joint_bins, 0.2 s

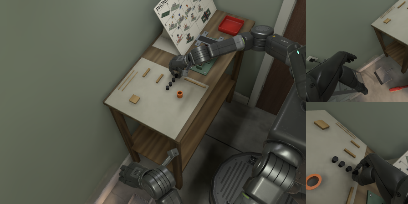R joints 74 32 -72 95 38 -75 59, 598 -112 844, 6 1 -100, 100 4 6, 4, tips 15 34 125, 16 60 126, 6 44 66, -10 43 58, -22 41 53. L joints 16 66 25 122 70 -98 20, 396 429 987, 0 0 -100, -100 0 0, 96, tips 15 12 123, 21 -106 124, 4 -106 125, -13 -107 122, -28 -104 102. Torso joints 226. Base. Camera 114 592 1926, 38 -40 -84, -82 -57 -10

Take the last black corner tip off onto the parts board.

128 128 128 128 128 128 128 13 128 126 128 128 131 128 128 128 128 128 128 128 128 128 128 128 128 128 128 128 128 128 255 128 128 128 128 128 128 128 128 128 128 128 128 128 128 128 128 128 128 128
